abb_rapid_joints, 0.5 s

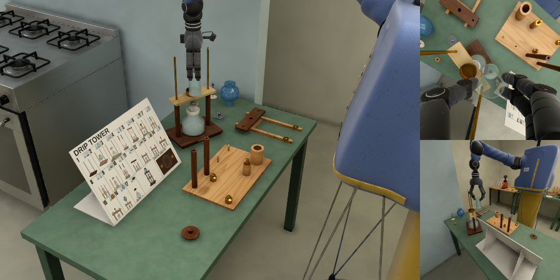R joints 113 33 -119 97 -72 17 35, 810 -211 345, -1 0 -100, -46 89 0, 41, tips 0 -32 177, 15 32 178, -15 31 178. Torso joints 746. Base. Camera 11 1191 1136, 38 -73 -57, -89 -46 0
MoveAbsJ [112.7,33.3,-119.3,97.4,-71.6,16.7,34.7], vmax, fine, tool0;
g_MoveTo 41.0;
Set_thumb [0.0,-32.4,176.5];
Set_index [15.2,31.6,178.3];
Set_middle [-15.2,30.6,177.9];
Set_torso [746.2];
Set_base [0.0,0.0,0.0];

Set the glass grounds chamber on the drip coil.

MoveAbsJ [112.6,34.4,-122.3,90.5,-71.2,17.8,26.7], vmax, fine, tool0;
g_MoveTo 26.0;
Set_thumb [0.0,-21.8,173.8];
Set_index [15.2,22.5,176.4];
Set_middle [-15.2,24.0,176.1];
